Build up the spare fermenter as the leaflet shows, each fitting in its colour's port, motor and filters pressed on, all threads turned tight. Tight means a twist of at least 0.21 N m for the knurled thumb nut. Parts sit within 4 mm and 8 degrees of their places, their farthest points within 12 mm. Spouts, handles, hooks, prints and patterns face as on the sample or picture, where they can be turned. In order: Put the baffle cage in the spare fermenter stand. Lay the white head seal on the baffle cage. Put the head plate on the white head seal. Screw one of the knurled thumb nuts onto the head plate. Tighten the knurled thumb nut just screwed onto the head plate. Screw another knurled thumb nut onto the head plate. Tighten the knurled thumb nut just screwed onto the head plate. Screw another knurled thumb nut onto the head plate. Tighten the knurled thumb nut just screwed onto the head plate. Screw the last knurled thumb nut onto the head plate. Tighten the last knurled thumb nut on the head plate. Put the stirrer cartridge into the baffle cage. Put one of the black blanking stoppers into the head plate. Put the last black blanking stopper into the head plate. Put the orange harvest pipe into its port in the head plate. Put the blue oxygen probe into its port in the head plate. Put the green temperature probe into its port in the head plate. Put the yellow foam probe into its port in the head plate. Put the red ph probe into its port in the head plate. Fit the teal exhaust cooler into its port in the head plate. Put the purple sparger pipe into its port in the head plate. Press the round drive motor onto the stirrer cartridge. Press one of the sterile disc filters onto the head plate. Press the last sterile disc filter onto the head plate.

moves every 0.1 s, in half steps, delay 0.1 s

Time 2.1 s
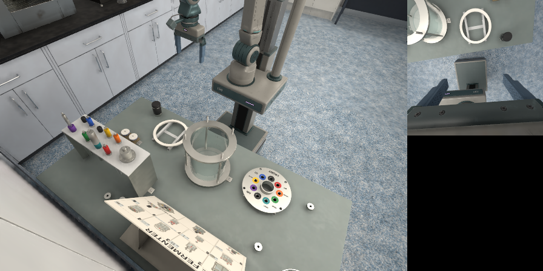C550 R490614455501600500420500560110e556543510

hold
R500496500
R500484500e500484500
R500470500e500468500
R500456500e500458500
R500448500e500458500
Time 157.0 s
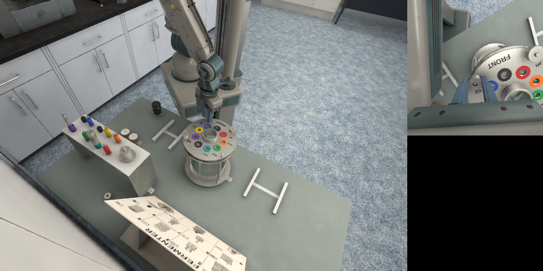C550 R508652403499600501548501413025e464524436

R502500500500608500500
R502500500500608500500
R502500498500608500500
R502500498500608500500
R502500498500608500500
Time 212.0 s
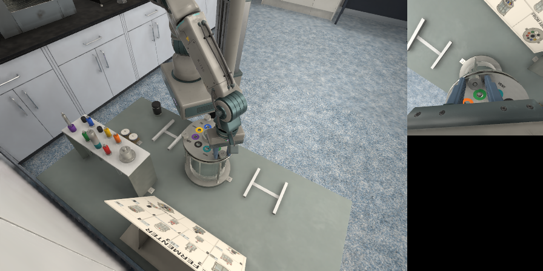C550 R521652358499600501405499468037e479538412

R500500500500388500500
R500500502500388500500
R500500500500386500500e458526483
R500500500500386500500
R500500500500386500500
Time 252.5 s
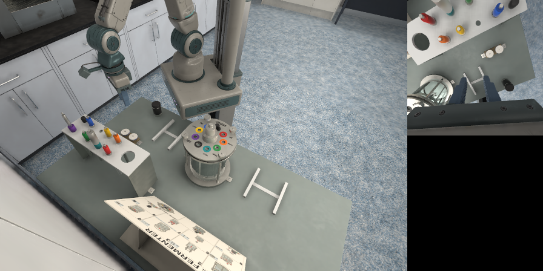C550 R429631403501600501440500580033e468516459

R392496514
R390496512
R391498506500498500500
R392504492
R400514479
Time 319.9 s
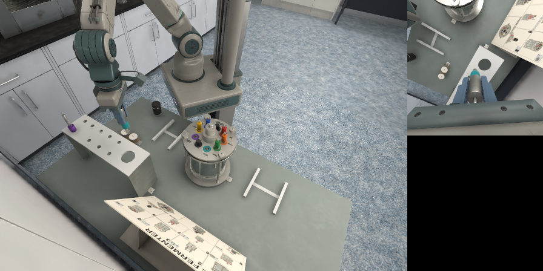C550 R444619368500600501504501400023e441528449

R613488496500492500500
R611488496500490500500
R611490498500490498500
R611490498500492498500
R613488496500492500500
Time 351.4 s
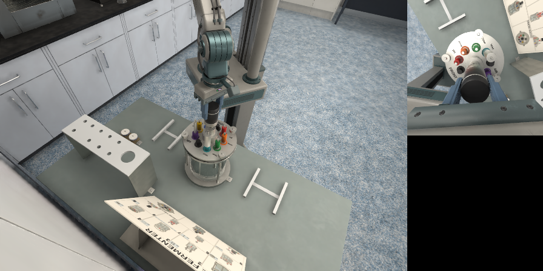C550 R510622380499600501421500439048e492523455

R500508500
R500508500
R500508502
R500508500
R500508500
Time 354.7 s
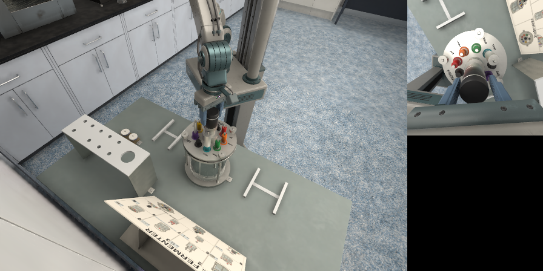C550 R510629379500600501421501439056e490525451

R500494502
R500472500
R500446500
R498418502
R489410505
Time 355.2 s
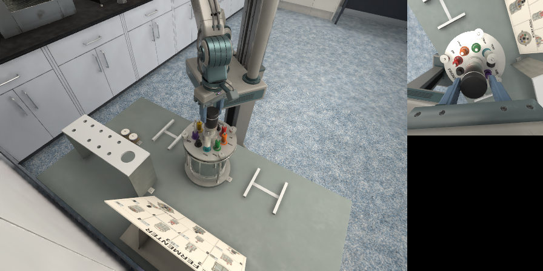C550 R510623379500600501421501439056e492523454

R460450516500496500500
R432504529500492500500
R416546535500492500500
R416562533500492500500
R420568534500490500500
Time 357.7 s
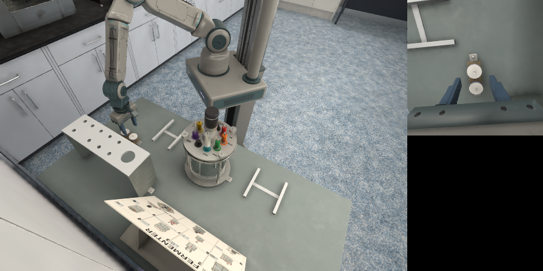C550 R419688417501600502446502416056e438560466

hold
hold
hold
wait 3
R502500498
hold
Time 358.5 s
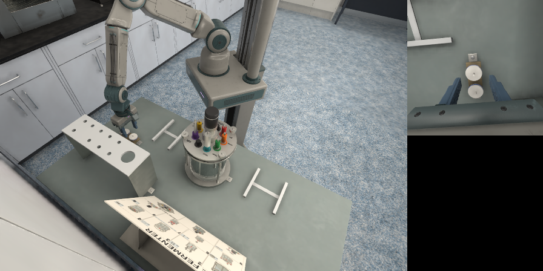C550 R419692417501600502446502416056e437562465

hold
hold
R502518504
R502536504
R502548504498500500500
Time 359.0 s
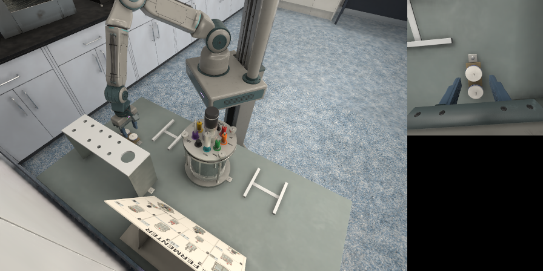C550 R420693417501600502446502416056e437563464

R500546502
R502542502
R500534500
R500520500
hold
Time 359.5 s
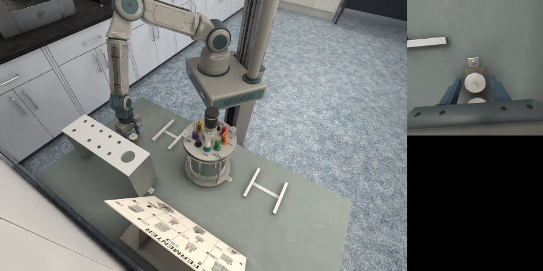C550 R420704417501600501446501416056e435570460

R500500500
hold
R500500500500500500460
R500500500500500500460
R500500500500500500460
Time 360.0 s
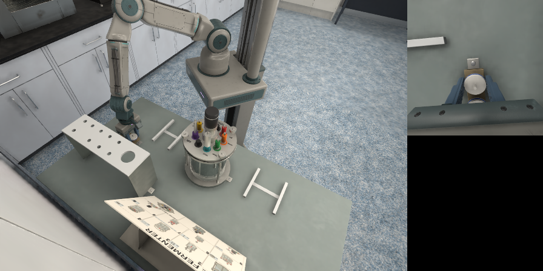C550 R420705417501600501446501416041e434571460

R500500500
R500494500
R500470500
R504442498
R515416492500502500500
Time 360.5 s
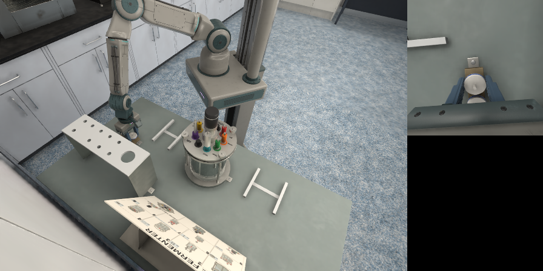C550 R420701417501600501446501416041e435569461

R532404481500506500500
R552406469500508500500
R564414463502510500500e547436495
R571420459502512500500e549440491
R573420460500514498500e553442492
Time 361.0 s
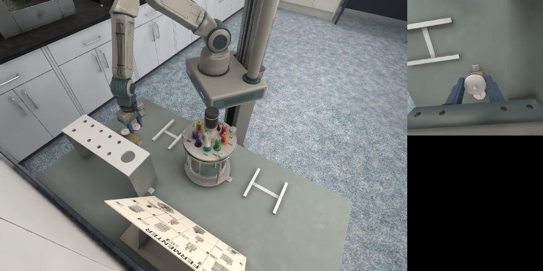C550 R431678411500600501441501419041e445552463

R573420460500514498500e555444492
R571420457500512500500
R571420457500512500500
R573420458500512498500
R573420460500512498500
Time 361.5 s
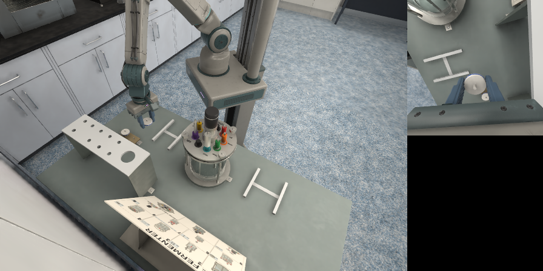C550 R450657400500600501431501427041e460537460

R571422459500512500500
R571420457500512500500
R571420457500514500500
R571420459500514498500
R571420459500512498500
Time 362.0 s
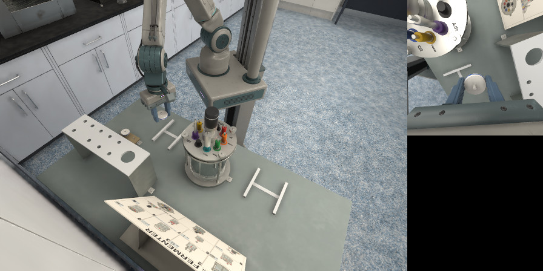C550 R469636389500600501423500436041e475528460

R571420457500512500500
R571422457500512500500
R573422458500512500500
R573424458500514500500
R582440453500516500500
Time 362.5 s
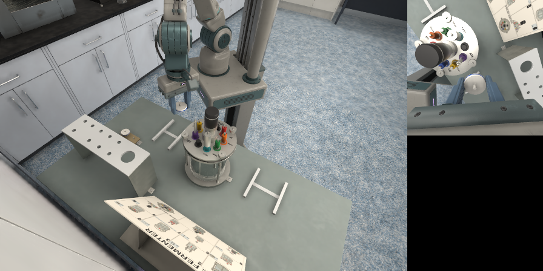C550 R487615378499600501417500445041e486523459

R588464449500516500500
R582504451500514500500
R569538459498512498500
R541558476
R515556494500502500500
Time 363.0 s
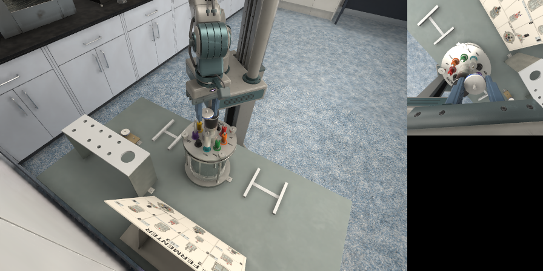C550 R507614366500600501410500456041e492526448

R502534500
hold
hold
R498498502
hold
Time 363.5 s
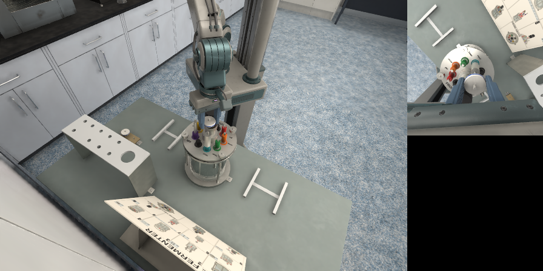C550 R508620366499600501410500456041e491528444

hold
hold
R498500502
hold
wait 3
R500504500
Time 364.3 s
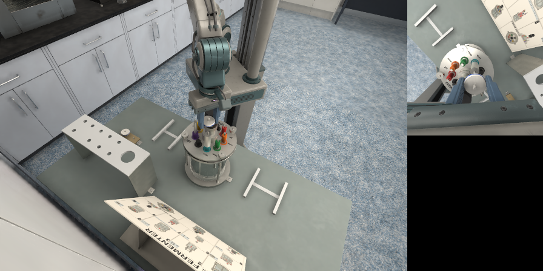C550 R508620366499600501410500456041e491528445

R500508500
R500510500
R500510500
R500512500
R500512500
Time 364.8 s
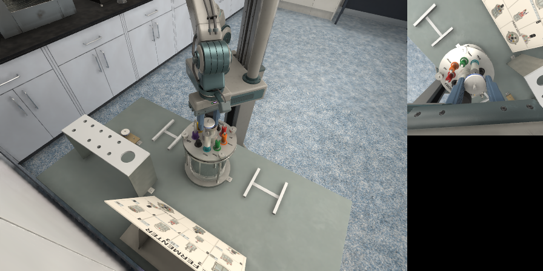C550 R508622366499600501410500456041e491528444

R500512500
R500510500
R500510500e490506497
R500510500
R500510500
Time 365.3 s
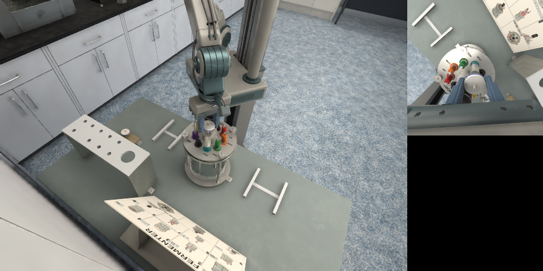C550 R508625366499600501410500456041e490529443

R502510500
R502510500
R500512500
R498512500
R500510500
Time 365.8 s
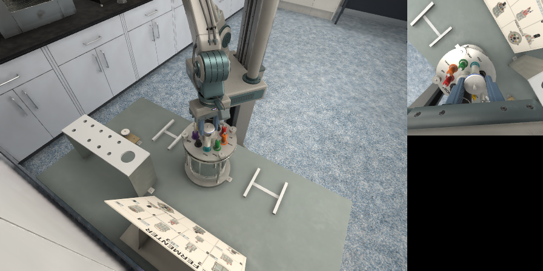C550 R508628366500600501410500456041e489530442

R500510500
R500510500
R500510500
R500510500
hold
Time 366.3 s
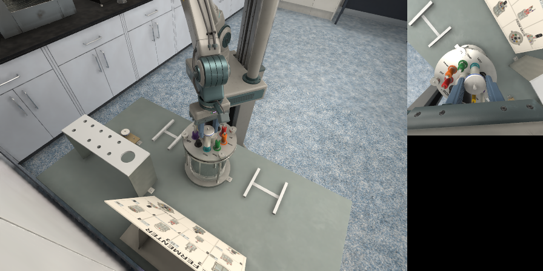C550 R508631366500600501410500456041e489531440

R500500500
hold
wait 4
R498506502
R498512502
R498520502
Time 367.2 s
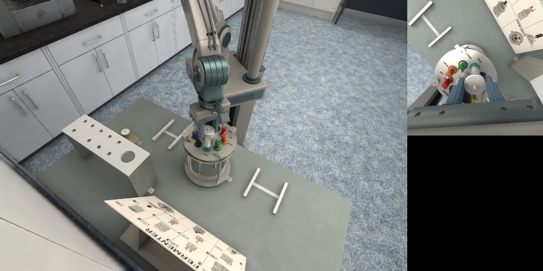C550 R508631366500600501410500456041e489531440

R498524500
R498526500
hold
hold
R498514500
R498504500500500500510
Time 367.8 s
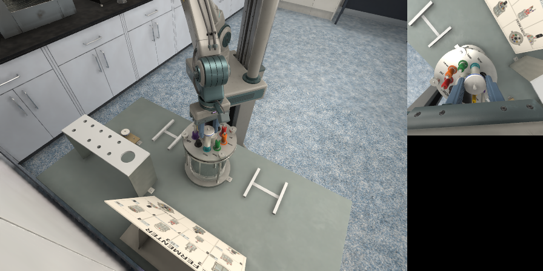C550 R508631366500600501410500456041e489531440

R498502500
hold
hold
R500494500
R500472500
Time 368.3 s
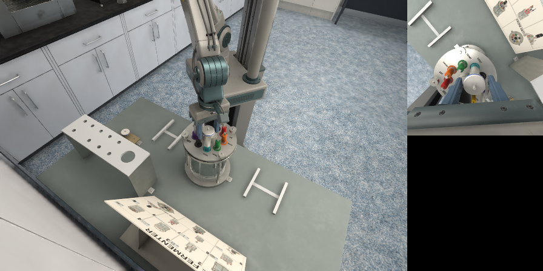C550 R508631366500600501410500456051e489531440

R500442500
R498414502
R489404507500500500504
R459424524500494500500
R429458543500488500500
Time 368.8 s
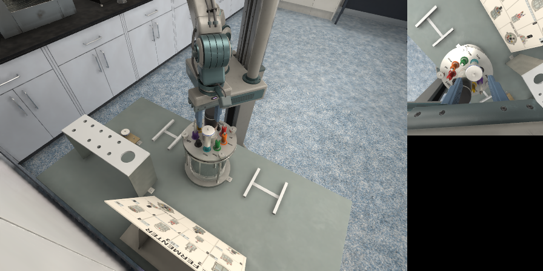C550 R507615366499600500410500456055e491527447

R412500551500486498500
R412532551502486498500
R414554549502488500500
R418564547500488502500
R420568548500488502500
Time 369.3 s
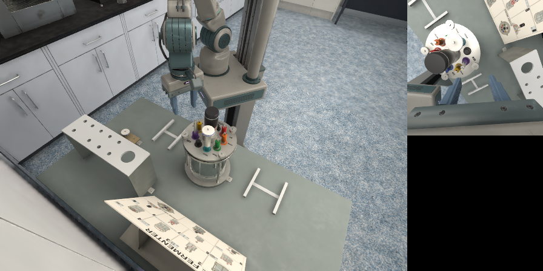C550 R487616378500600501416501446055e487523458

R421568546500488500500
R421568544500488500500
R421568546500488500500
R422566548500488500500
R421566546500488500500e444526512
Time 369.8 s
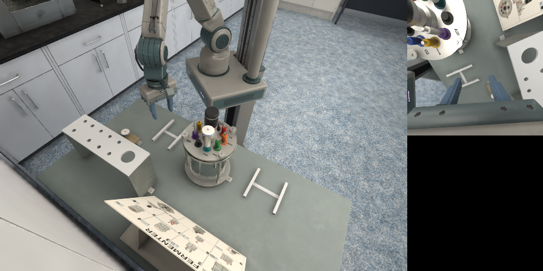C550 R466634390500600501422501437055e476526462

R421568546500488502500e442530512
R421568546500488502500
R423566546500488500500
R421566546500488500500
R421568546500488500500
